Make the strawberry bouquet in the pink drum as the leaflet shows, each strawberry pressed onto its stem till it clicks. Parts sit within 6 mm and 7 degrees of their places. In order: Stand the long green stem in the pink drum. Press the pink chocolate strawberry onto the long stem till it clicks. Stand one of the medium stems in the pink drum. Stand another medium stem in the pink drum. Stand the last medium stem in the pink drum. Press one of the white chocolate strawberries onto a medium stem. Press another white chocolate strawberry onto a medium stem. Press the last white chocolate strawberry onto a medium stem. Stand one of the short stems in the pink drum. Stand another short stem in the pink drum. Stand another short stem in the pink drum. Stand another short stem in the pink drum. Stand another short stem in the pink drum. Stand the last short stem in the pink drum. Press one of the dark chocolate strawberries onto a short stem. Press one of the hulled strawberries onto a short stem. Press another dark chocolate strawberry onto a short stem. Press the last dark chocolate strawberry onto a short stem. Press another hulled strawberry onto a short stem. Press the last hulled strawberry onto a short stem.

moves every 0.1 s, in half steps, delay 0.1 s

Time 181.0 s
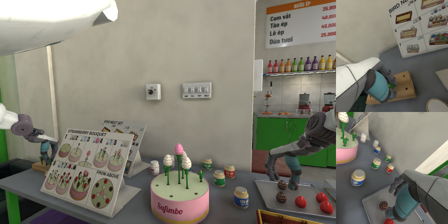C505 R608579396500600500473500596044t521525653i533590654m509590655e598480272 L332584475500600500487500401006t522457654i534432656m509429655e278474360

Lt501486495i498506497m500505497
Lt502483495i498506497m499506497
Lt502488496i498504498m499505498
L502498499i498506498m499506498
L502486499m500507497
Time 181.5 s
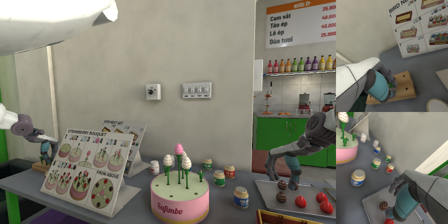C505 R608579396500600500473500596044t521525653i533590654m509590655e598480272 L332584475500600500487500401001t522454652i533434654m508430654e278474360

L500468500
L500450500
L499438498
L499428498
L499422498
